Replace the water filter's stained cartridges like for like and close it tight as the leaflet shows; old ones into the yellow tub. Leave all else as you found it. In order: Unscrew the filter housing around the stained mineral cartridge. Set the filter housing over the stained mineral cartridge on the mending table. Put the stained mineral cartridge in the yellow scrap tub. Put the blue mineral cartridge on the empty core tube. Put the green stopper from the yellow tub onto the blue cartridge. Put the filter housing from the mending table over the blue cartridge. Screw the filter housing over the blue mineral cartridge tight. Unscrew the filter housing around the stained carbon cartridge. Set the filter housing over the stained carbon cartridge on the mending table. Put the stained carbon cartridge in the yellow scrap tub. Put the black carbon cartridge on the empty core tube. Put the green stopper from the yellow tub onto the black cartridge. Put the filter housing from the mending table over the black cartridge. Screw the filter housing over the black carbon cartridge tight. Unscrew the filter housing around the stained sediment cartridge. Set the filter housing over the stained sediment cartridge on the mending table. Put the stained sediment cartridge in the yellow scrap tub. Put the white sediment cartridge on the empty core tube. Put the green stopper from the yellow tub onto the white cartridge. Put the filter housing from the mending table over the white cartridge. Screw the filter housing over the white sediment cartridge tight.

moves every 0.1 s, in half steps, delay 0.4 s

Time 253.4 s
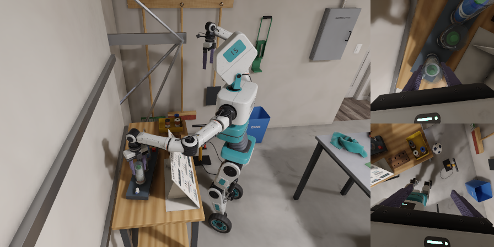C534 R542643646500600500545500589128e604611668 L430743478500600501592500540059e503678461

L500500502500616500500
L500500500500610500510
L500500500500570500500
L502500500500528500500
hold
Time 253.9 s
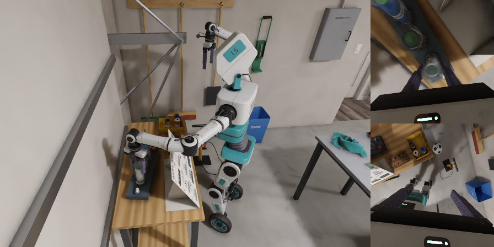C534 R542643645500600500545500589128e604611668 L430743478500600500577500436059e503679461

L500500500500494500500
L500500500500452500500
L500500500500408500500
L500502500500388500500
L500502500500386500500e498494498
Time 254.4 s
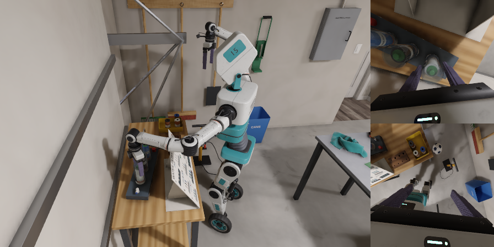C534 R542643646500600500545500589128e604611668 L430743478500600500554500416069e503679461

L500500500500386500500
L500498500500386500500
L500500500500386500500
L498500500500386500500
L500500500500386500500
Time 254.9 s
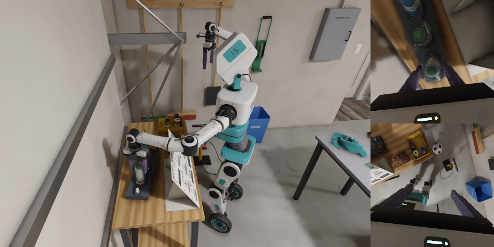C534 R542643646500600500545500589128e604611668 L430743478500600500600500499069e503678461

L500500500500386500500
L500500500498386500500
L500500500498384500500
L500500500500386502500
L500500500500386502500
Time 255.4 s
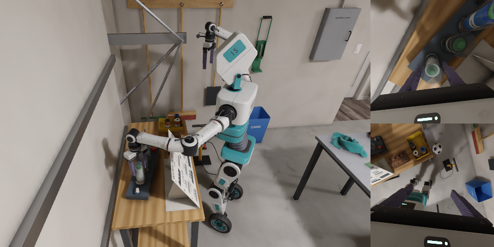C534 R542643646500600500545500589128e604611668 L430743478500600501548499588069e503679461

L500500500500386500500e500494498
L500500500500386500500
L500500500500386500500
L500500498500386500500
L500500500500386500500
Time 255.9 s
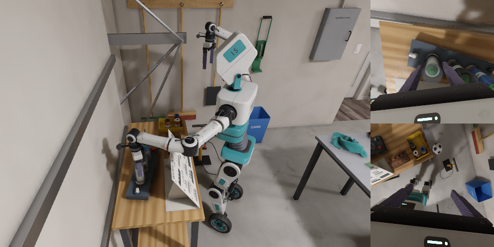C534 R542643645500600500545500589128e604611668 L430743478500600500444500583069e503678461

L500500500500386500500
L500500500500386500500
L500500500500392500479
L500500500500424500500
L500500500500460500500
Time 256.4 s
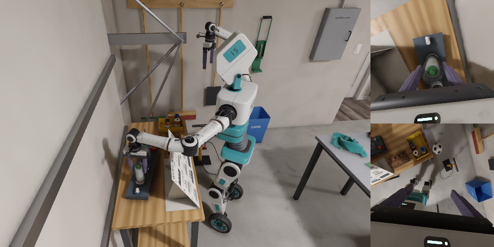C534 R542643646500600500545500589128e604611668 L430743478500600500401500490069e503679461

L500500500500484500500
hold
hold
L500500500
hold
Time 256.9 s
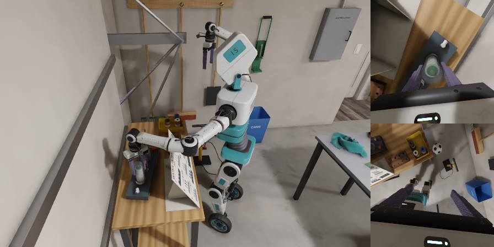C534 R542643646500600500545500589128e604611668 L430743478500600500424500435059e503679461

hold
L500500500500548500500
L500500500500598500500
L500500500500616500500
L500500500500616500500e500496498
L500500500500616500500
L500500500500616500500
L500500500500616500500
